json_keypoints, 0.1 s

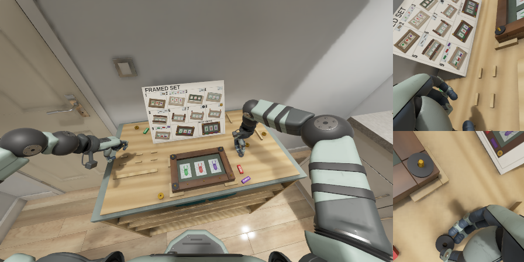R 517 -229 879, -60 -17 -78, 75 21 -62, 18, tips 13 22 104, 19 54 106, 5 52 105, -8 35 51. L 440 327 972, -1 0 -100, -86 50 1, 24, tips 14 -14 91, 14 -64 91, 5 -37 62, -9 -34 55. Base. Head 0 47. Camera 134 1 1450, 68 0 -73, 0 -100 0
{"right": {"points": [589.0, -208.2, 972.7, 503.0, -233.1, 890.7, 532.0, -224.9, 866.8], "thumb": [12.7, 21.9, 103.8], "index": [19.1, 54.2, 105.7], "middle": [4.9, 51.7, 104.9], "ring": [-8.3, 35.3, 51.2]}, "left": {"points": [441.1, 326.4, 1092.0, 421.4, 337.8, 972.2, 459.0, 315.9, 971.8], "thumb": [13.8, -14.3, 90.7], "index": [13.5, -64.3, 91.1], "middle": [5.2, -36.6, 62.2], "ring": [-8.7, -33.9, 55.2]}, "base": [0.0, 0.0, 0.000], "head": [0.000, 0.822]}

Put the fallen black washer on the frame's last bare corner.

{"right": {"points": [594.0, -206.4, 977.8, 508.4, -231.3, 895.3, 536.4, -223.3, 872.2], "thumb": [12.7, 24.5, 104.4], "index": [19.8, 53.6, 105.6], "middle": [4.9, 52.7, 105.2], "ring": [-8.3, 34.1, 54.5]}, "left": {"points": [441.3, 326.4, 1091.9, 421.4, 337.9, 972.1, 459.1, 315.9, 971.7], "index": [13.6, -63.9, 91.1], "middle": [5.2, -36.6, 61.7], "ring": [-8.7, -33.7, 54.9]}, "base": [-0.1, 0.0, 0.000]}
